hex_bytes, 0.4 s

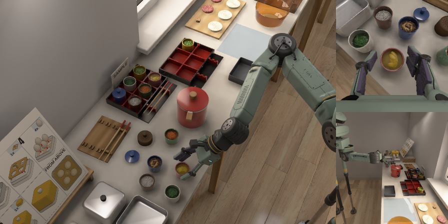R 58 1192 677, -66 74 -12, -17 1 99, 68. Base. Camera 1247, 0 79 61, 100 -1 0

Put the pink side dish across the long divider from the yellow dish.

7F27FF8018008008009DE800800800
